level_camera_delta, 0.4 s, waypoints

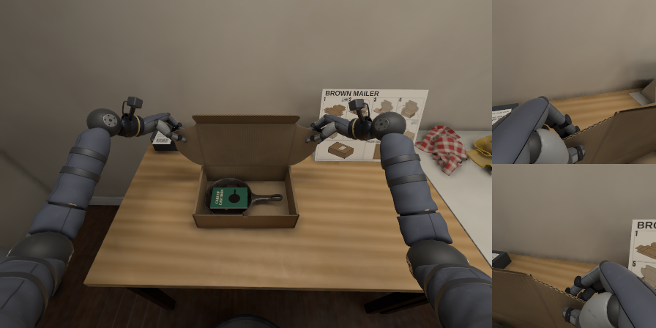R 205 454 522, -69 72 1, 0 -1 100, 0, tips 17 39 124, 27 51 125, 4 52 124, -12 51 122, -27 51 109. L -203 452 527, 69 72 -3, -6 2 -100, 0, tips 15 -37 124, 21 -51 125, 4 -52 124, -13 -50 122, -28 -51 110. Base. Head 0 48. Camera 1469, 0 74 67, 100 0 0

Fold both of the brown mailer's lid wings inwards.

R499498500500500500500t504534482i492481490m501492496r501495498l500499500 L500500500t504465482i498521490m500509496r502508496l501502500 B500500500
